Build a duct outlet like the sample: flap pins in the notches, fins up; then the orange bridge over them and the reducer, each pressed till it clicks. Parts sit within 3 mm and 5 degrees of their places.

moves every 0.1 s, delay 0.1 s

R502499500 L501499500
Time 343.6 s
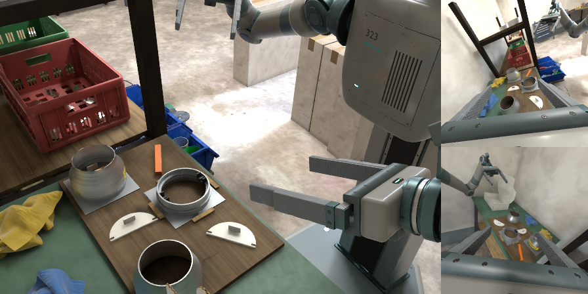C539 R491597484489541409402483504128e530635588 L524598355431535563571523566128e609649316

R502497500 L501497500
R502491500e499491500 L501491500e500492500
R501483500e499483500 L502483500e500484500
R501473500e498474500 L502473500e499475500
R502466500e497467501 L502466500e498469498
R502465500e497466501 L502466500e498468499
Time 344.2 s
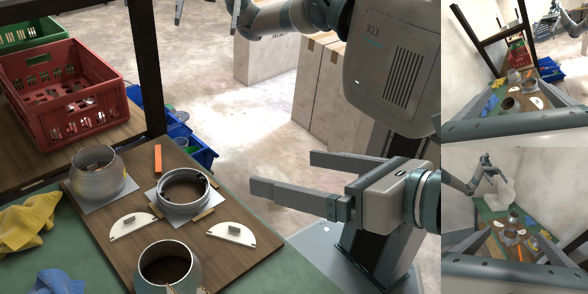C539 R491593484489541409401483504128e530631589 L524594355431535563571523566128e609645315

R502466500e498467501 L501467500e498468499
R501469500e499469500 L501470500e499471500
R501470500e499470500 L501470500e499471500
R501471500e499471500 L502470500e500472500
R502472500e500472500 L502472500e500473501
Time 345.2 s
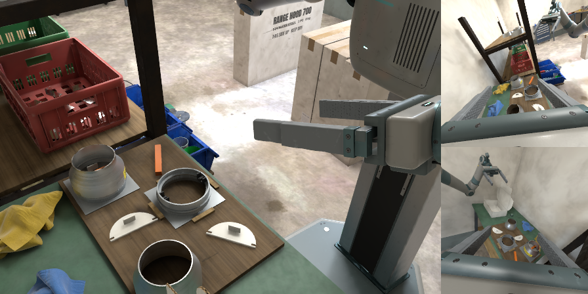C539 R491570485489541409401483504128e530609589 L524571355431535563571523566128e609623315

hold
R501498500
hold
hold
L494507505501496499460
L485517509501491497460
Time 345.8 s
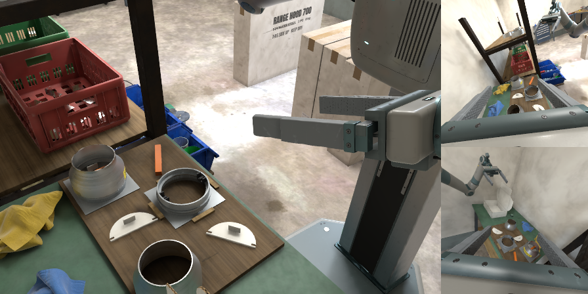C539 R491569485489541409401483504128e530608588 L523570355431535563571523566128e609622316

L475530516502486495460
L468538519502482493460
L462544523503479492460e489528528
L459548525503477492460e483530534
L457550526503476492460e478531540
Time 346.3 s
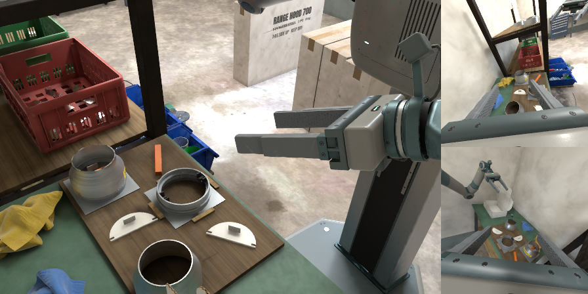C539 R491569485489541409401483504128e530607588 L512583361422540549558515580088e608628321

L457552526503476491460e475531544
L457552526503475491473e471530548
L457553526503475491500e469529552
L458552526503475491500e469527556
L458552526503475491500
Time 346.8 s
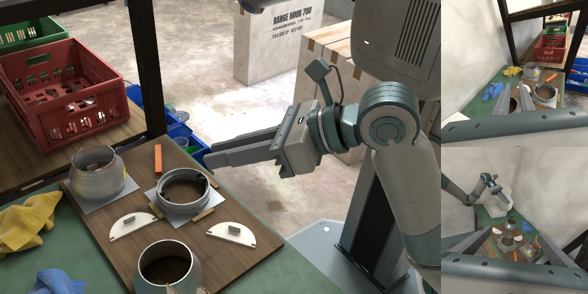C539 R491569485489541409401483504128e530607588 L493606372415549522528505596022e596642342

L459552526503475491500
L459551526503475491500e472509542
L464545524502478492500e475483494
L470537520502482493500e475453450
L476533515501484494500e471432430
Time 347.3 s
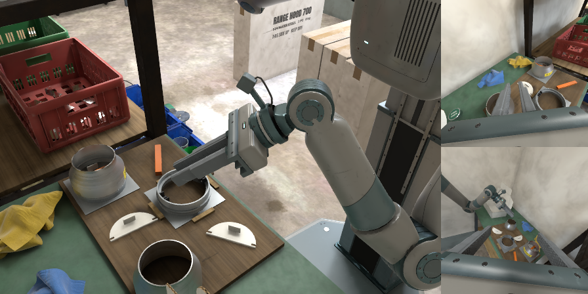C539 R491569485489541409401483504128e530607588 L477624383418558498498500600022e586643351

L477535512502485494500e462422437
L474541513503482493500e450423461
L469546516503479492500e442435491
L465550519503477491500e439453520
L463550522503477491500e441468542
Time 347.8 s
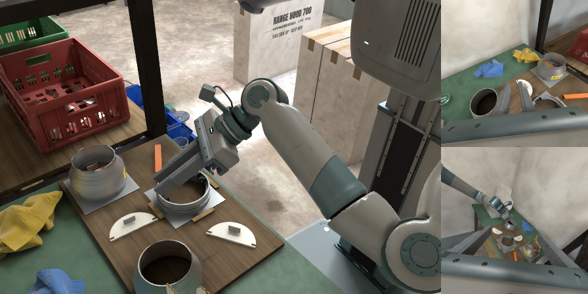C539 R491569484489541409401483504128e530607588 L468638389425564483477499597022e572621337

L465548523503477491500e444473550
L468544522503479492500e448471551
L473538519502481493500e454469547
L478529515502485495500e463471541
L487518509e476480528
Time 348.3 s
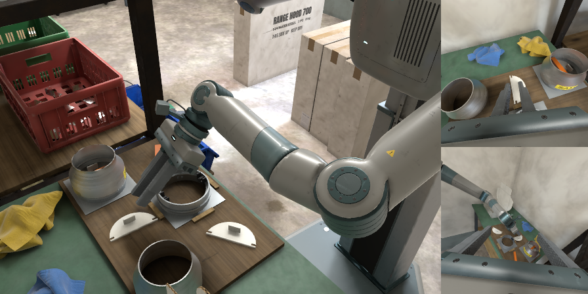C539 R491569485489541409401483504128e530607589 L454656398440573466450500587022e551609354

L494508504501495498500
hold
hold
hold
hold
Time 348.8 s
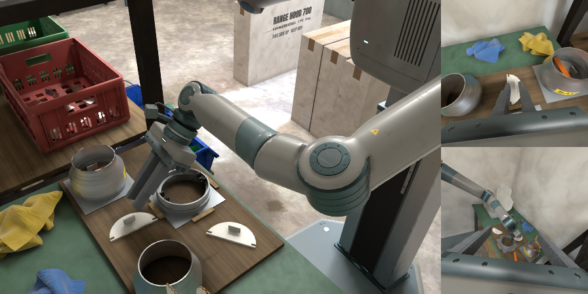C539 R491569484489541409401483504128e530607588 L452660399444574463445500583022e545603360

hold
hold
L502498500
L502497500
hold
L502498500
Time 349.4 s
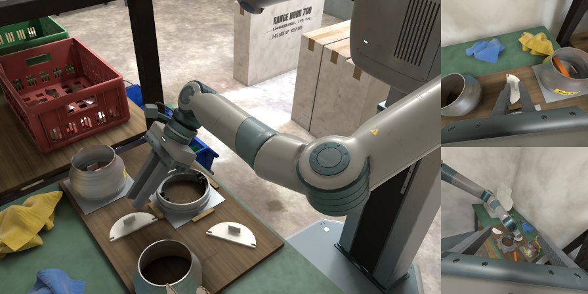C539 R491569485489541409401483504128e530607588 L452660400444574463445500583022e545603360

hold
hold
L496506496e497495501
L490514492e495491502
L486521490e492487505
L487525491e492488507
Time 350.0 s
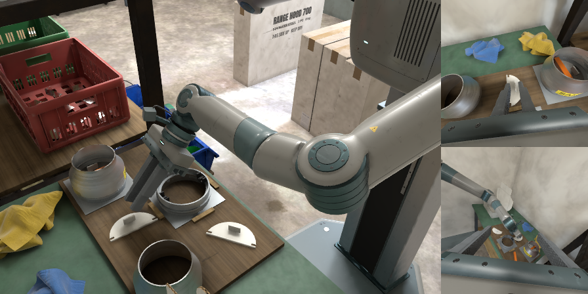C539 R491569485489541409401483504128e530607588 L450662398444574463445500583022e545602360

L491525493e492489508
L495522495e494490506
L498515497e496492504
hold
hold
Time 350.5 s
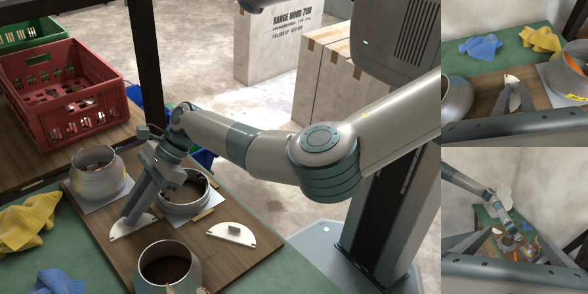C539 R491569485489541409401483504128e530607588 L446671396444574463445500583022e542598363

hold
hold
L502499500500500500478
hold
hold
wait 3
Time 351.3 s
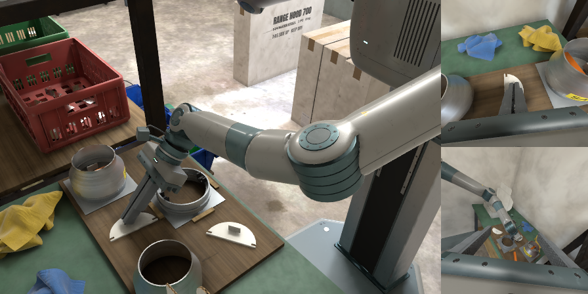C539 R491569485489541409401483504128e530607588 L446671396444574463445500584003e542597363

L501497500
L501488500
L502476500
L506461505
L512452512500499500500
L524455524500498500500
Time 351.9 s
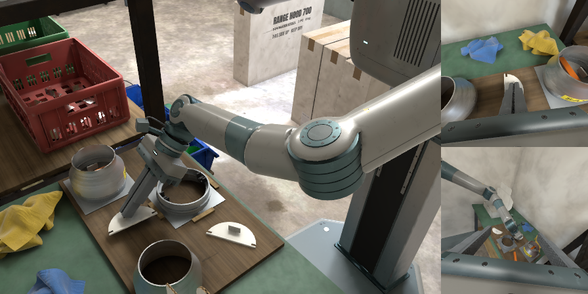C539 R491569485489541409401483504128e530607588 L447662397444574463445500584003e541593360

L535465536500496500500
L544478546500496500500
L548487551500495500500e489495525
L548496551500495500500e487492530
L544504546500495499500e486489532
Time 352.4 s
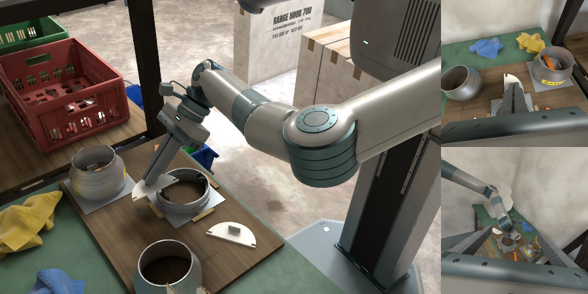C539 R491569485489541409401483504128e530607588 L460653412445574461442499581003e539591363

L534515534e488491529
L522521521e493498521
L512518510
L506511503
hold
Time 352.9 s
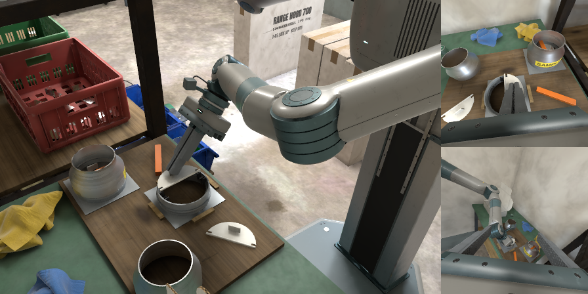C539 R491569485489541409401483504128e530607589 L471659423448575459439500579003e535588373

L502501500
hold
hold
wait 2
L501500499500500501500
L501502500499499501500
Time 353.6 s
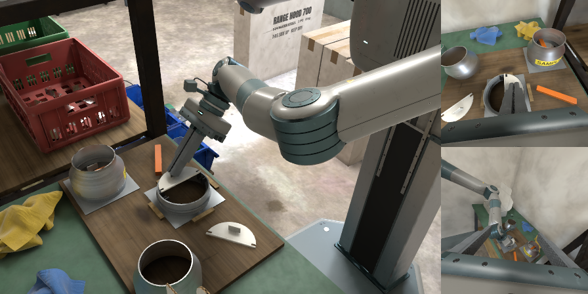C539 R491569485489541409401483504128e530607589 L471660423448575459439500579003e536588373

L501504500
L501505500
L501506500
L501507500
L501507500
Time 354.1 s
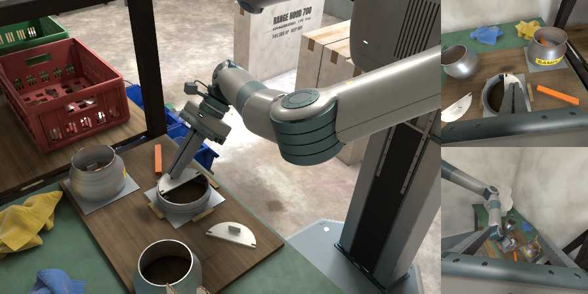C539 R491569485489541409401483504128e530607589 L471662423448574458438500578003e536590374

L502507500
L502506500
hold
hold
hold
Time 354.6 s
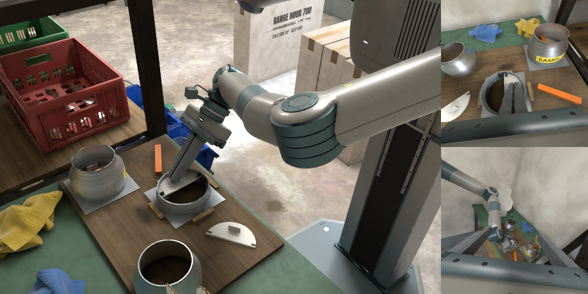C539 R491569485489541409401483504128e530607588 L471664423448574458438500578003e536591374

hold
hold
L501500499500500500519
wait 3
L501493499
L502483499
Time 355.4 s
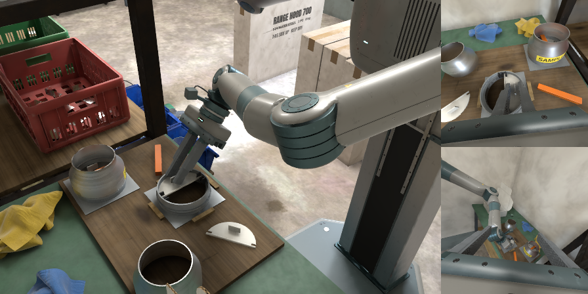C539 R491569485489541409401483504128e530607588 L471665423448574458438500578022e536592374

L506471496500503498500
L514462490501509494500
L523462482502515489500
L532471475503521484500
L538483470503524481500e520469437
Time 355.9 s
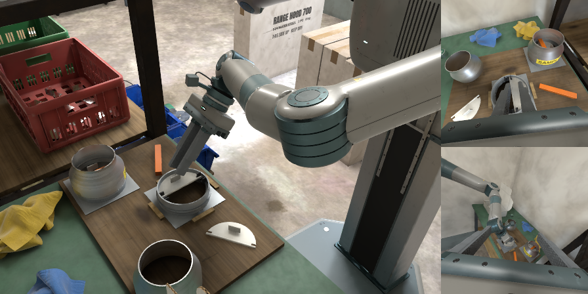C539 R491569485489541409401483504128e530607588 L475654420449578464446503584022e536585367

L541492468503526479500
L543497468504527478500
L544498468504528478500
L545498467504528478500
L545499467504528478500
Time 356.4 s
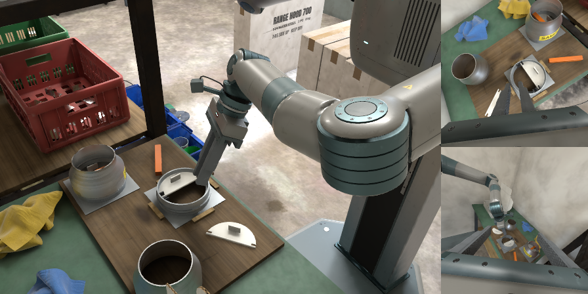C539 R491569485489541409401483504128e530607588 L490651407463591483480510597022e545575344

L545499466504527478500
L545499466504527478500e530484463
L544504466504526479500e529489467
L542515468504525480500
L535526473503521483500
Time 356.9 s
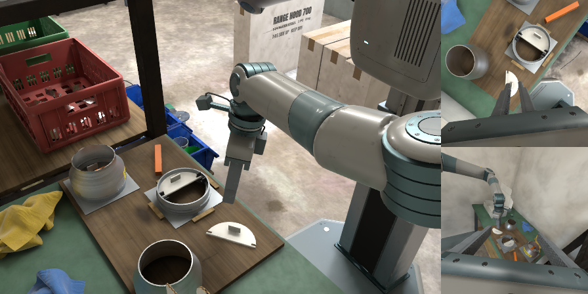C539 R491569485489541409401483504128e530607588 L508652393489599497522505598022e560568324

L524532482502514489500
L513528490501508494500
L506519496
hold
hold
